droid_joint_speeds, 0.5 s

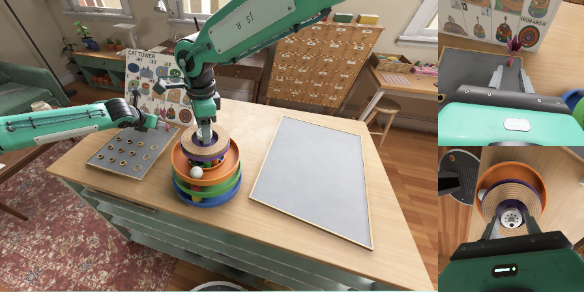R joints 139 -1 -133 96 -34 57 134, 521 44 223, 0 0 -100, 96 27 0, 56. L joints 91 52 -104 100 57 -39 45, 729 255 92, 67 -24 -70, -35 -94 -1, 35. Torso joints 627. Base. Camera 136 2 560, 70 0 -71, 0 -100 0

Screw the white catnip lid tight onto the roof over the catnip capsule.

[-0.30, 0.22, 0.38, 0.00, -0.49, 0.28, -1.70, 0.49, 0.00, 0.00, 0.00, 0.00, 0.00, 0.00, 0.00, 0.68, 0.000, 0.000, 0.000, 0.000]
